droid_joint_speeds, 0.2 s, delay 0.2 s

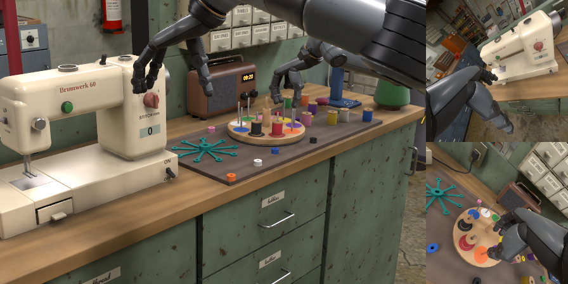R joints 28 56 -28 125 33 -94 65, 564 -240 125, 0 -1 -100, 96 -28 0, 40, tips 17 19 124, 26 75 125, 6 75 125, -13 40 66. L joints 75 108 -57 105 -88 70 -147, 529 356 295, 0 0 -100, -98 -21 0, 96, tips 17 13 122, 29 -106 123, 6 -107 125, -18 -107 121. Torso joints 640. Camera -10 1158 538, 47 -82 -34, -86 -50 1

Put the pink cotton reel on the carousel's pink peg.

[-0.57, 0.26, 0.45, -0.16, 0.18, 0.53, -0.44, 0.58, 0.000, 0.000, 0.000, 0.000, 0.000, 0.000, 0.000, 0.000, 0.000, 0.000, 0.000, 0.000, 0.00, 0.00, 0.00, 0.00, 0.00, 0.00, 0.00, 0.00, 0.000, 0.000, 0.000, 0.000, 0.000, 0.000, 0.000, 0.000, 0.000, 0.000, 0.000, 0.000, 0.001]
